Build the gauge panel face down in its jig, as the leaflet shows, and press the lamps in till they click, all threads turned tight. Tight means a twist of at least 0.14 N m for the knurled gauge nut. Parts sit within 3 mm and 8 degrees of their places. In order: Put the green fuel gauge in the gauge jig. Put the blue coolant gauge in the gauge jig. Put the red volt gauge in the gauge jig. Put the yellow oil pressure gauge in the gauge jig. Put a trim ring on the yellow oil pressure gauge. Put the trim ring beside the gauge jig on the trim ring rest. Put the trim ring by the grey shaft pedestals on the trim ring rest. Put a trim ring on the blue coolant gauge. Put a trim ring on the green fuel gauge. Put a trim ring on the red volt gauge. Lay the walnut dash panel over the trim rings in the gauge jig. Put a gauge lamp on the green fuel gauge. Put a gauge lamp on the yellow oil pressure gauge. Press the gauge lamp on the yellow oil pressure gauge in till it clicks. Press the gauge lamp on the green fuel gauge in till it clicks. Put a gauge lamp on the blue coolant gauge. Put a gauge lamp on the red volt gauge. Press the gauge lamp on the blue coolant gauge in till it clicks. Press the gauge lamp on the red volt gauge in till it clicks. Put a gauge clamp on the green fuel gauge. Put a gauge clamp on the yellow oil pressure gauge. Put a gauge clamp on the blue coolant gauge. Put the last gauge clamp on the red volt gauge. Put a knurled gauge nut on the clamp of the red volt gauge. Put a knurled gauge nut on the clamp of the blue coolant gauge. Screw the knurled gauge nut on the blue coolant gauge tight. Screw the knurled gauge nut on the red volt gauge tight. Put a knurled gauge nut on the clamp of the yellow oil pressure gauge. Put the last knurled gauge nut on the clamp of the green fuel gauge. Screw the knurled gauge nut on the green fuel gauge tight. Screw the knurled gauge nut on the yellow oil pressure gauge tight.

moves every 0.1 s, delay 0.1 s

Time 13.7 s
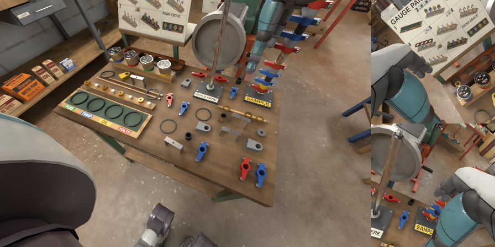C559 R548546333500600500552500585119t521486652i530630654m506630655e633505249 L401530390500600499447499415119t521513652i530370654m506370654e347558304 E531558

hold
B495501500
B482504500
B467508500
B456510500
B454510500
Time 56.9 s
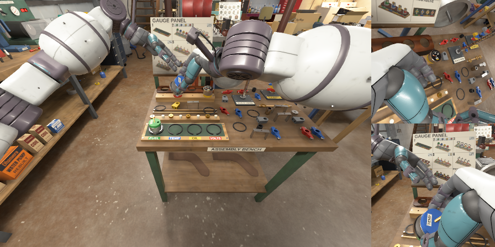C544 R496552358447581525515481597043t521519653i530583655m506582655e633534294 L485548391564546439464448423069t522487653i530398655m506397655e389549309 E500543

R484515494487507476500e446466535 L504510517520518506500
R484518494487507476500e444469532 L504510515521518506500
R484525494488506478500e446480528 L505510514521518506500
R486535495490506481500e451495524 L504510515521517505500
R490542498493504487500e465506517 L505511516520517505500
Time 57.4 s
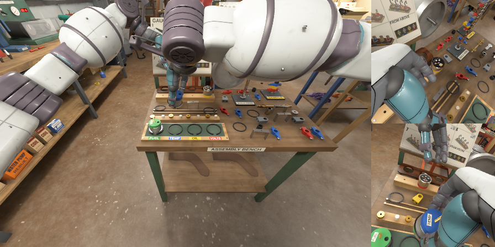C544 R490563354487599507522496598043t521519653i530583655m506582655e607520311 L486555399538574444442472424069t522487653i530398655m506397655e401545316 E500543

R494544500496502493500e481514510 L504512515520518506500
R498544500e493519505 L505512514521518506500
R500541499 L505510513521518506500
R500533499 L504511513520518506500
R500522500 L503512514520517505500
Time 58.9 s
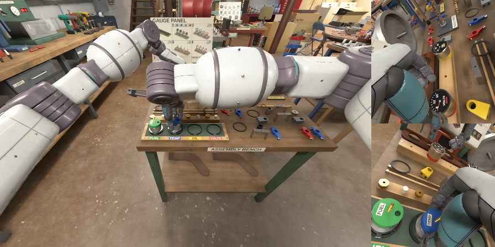C544 R487592353500600500525500597043t521519653i530583655m506582655e596531317 L488583416500600499406500465069t522487653i530398655m506397655e408552317 E500543

R501500500 L499502501
R502503502500501500500 L500508501
R502506503500501501500 L500513500499500499500
R502505502 L500515500
R501502501 L500514501
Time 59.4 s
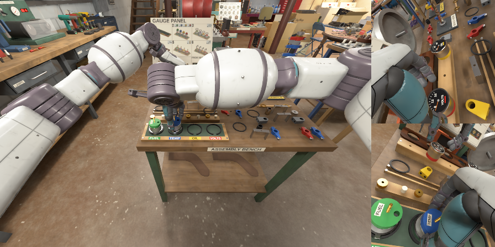C544 R488594354499600501526500597043t521519653i530583655m506582655e597532316 L488587416501600498406500465069t522487653i530398655m506397655e408555317 E500543

L500512500
L500510499
hold
hold
hold
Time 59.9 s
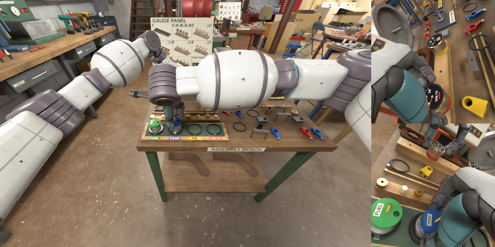C544 R488594354499600501526500597043t521519653i530583655m506582655e597532316 L488592416501600498406500465069t522487653i530398655m506397655e408557316 E500543

L500500500
R500500500
R500502500499500500500
R500505500t500524496
R500506500
R500505500
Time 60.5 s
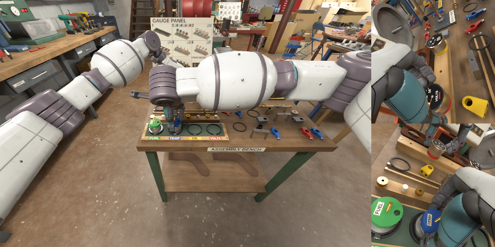C544 R488595354499600500526501597043t521519653i530583655m506582655e597533316 L488592416501600498406500465069t522487653i530398655m506397655e408557316 E500543

R500504499
hold
hold
Rt500517498i500488497m500494498 Lt500497500i500502500m500502500
Rt500505499i500497499m500498499 Lt500494500i500505500m500505500
Rt500499500i500501500m500501500 Lm500505500
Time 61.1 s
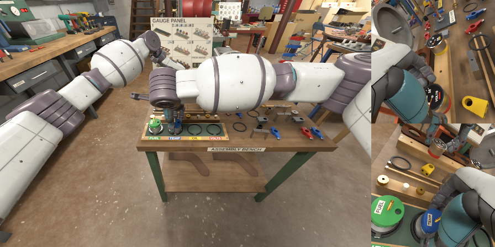C544 R488596354499600500526501597044t520519653i530583655m506582655e597534316 L488592416501600498406500465067t522485653i530399655m506398655e408557317 E500543

Lt499496500i500505500m500505500
Rt500499500m500501500 Lt499496500i500505500m500506500
Ri500501500m500501500 Li500505500m500506500
Rt500497500i500503500m500503500 Lt500496500i500505500m500506500
Rt500494500i500509500m500509500 Lt500499500i500501500m500501500
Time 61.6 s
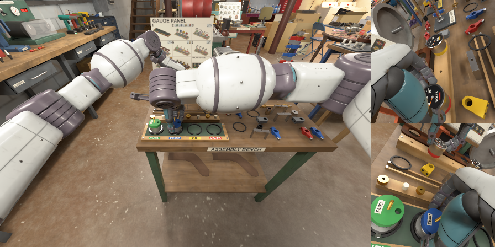C544 R488596354499600500526501597049t520516653i530587655m506585655e597534316 L488592416501600498406500465053t521480654i530407655m506407655e408557317 E500543

Rt501493500i500515499m500515499 Lt501491499i499505499m500502499
Rt501496500i500511499 Lt501482497i499510498m500505498
Rt501500500m500507500 Lt502478496i500513498m500507498
Rt500502500 Li500513498
Rt500503500 Lt501478496i500515497m501509498
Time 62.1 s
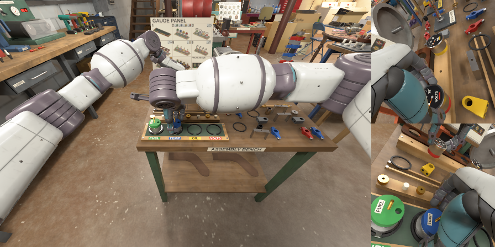C544 R488596354499600500526501597068t521511653i530600654m505600655e597534316 L488592416501600498406500465050t522477653i530408655m505407655e408557316 E500543

Rt500503500
Rt500503500
Rt500503500
hold
R500497500 L500497500
R500487500e500490500 L500486500
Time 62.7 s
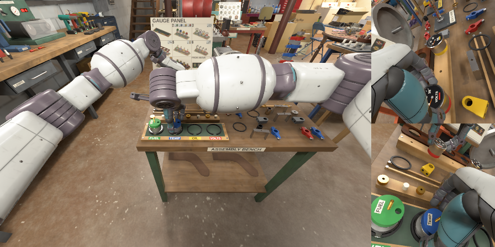C544 R488596354499600500526501597064t522515653i530600654m505600655e597534316 L488592416501600498406500465050t521478653i531409654m506407655e408557316 E500543

R501475500t500498500i500502500m500502500e502483499 L500472499e499484503
R502461500501500502500t500497500i500503500m500503500e507480496 L500457497497498499500e501476504
R505454501503499506500e516481492 L501451494493494498500e503474505
R511457502507496512500e535491483 L502460490487488497500e503480504
R517465503511494518500e552504474 L501475487481483496500e500489501
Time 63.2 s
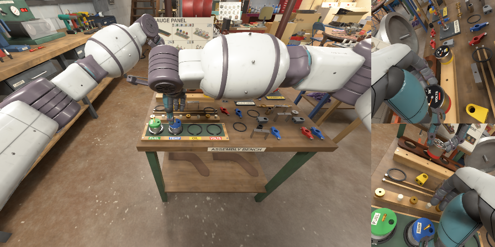C544 R489582354495600502526499597069t521513653i530603654m505603655e601526315 L488576415503600494408500461050t521478653i531409654m506407655e409549318 E500543

R521471505513494522500e560515467 L501483486479481495500e498494500
R521475505513494523500e560521463 L501485485479481494500e495497499
R520476505513493523500e557524459 L500485485479482494500e494499498
R519477505513493524500e553527457 L499486484479482494500e491501496
R519478506513493524500e547528456 L500486484479481494500
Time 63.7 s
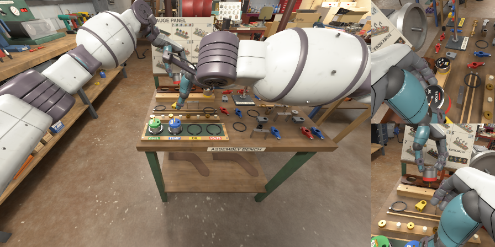C544 R497565357460589520517486597070t522513653i530603654m505603655e628532298 L489565406519591462424489436050t521478653i531409654m506407655e407545318 E500543

R520478506514493524500e542529455 L500486484479481495500
R520478506514493524500e537529456 L499486483478482495500
R519478506514493524500 L500486483478482494500
R518479506514493524500 L500487483479481494500
R518481507513493523500 L499487483480481494500
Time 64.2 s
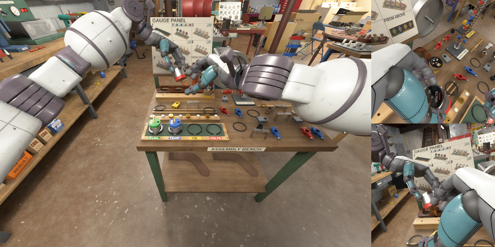C544 R505551361425559531515469594070t522513653i530603654m505603655e648545277 L490556396543569442447467422050t521478653i531409654m506407655e400547315 E500543

R516483506512494521500e510533475 L499488484481484495500
R513485505511495519500e503536482 L499490486483486495500
R511486505510495517500 L500491486484487496500
R510488506509495517500 L500491486484486496500e481505488
R510488506509495516500 L500489485484485495500e478501487
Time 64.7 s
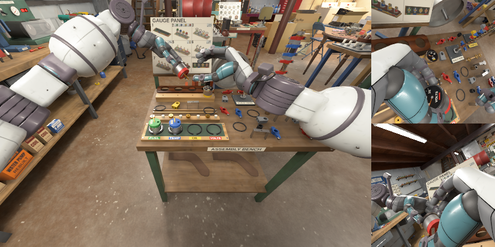C544 R513539364407520531518454587070t522513653i530603654m505603655e652568264 L492549387568542440468443424050t521478653i531409654m506407655e388552308 E500543

R508491505507496514500 L499489483482484495500e477504485
R507493504505497511500 L499488481480483495500e477506484
R504497503503499507500 L500487480479482494500e476506482
L501486479479481494500e475503481
L501486479480482494500e477501482
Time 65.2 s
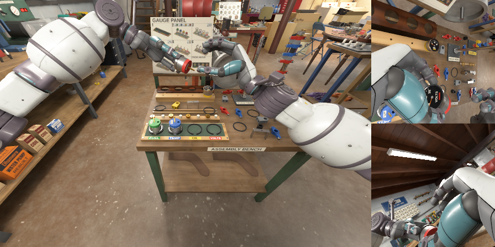C544 R517534366404501527523450584070t522513653i530603654m505603655e646585261 L492542380586518452482424438049t521478653i531409654m506407655e378553301 E500543

R499500499 L500488480481484495500e479500483
L500490485485488496500e484498487
L501493491490491497500
L501496496494495498500
L500499498
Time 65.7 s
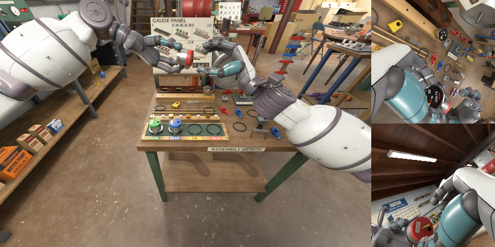C544 R517534366404500527523450583070t522513653i530603654m505603655e645587261 L493536372597500474489410459049t521478653i531409654m506407655e368553294 E500543

L500500500500501500500
hold
hold
R491498501501500501500
R482497502
